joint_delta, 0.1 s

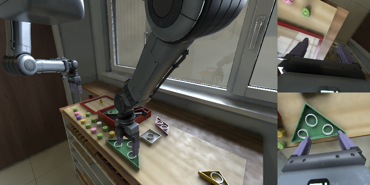R joints -31 57 -41 112 -17 -50 -91, 91 -297 806, 1 0 -100, -17 -98 0, 86. L joints -20 -10 27 110 -11 -88 -18, 270 359 870, 0 0 -100, 0 100 0, 94. Torso joints 607. Base. Camera -236 -567 1206, 79 51 -35, 55 -84 1

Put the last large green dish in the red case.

R519471481493519473474500 L500500499500500500500500 B500500500
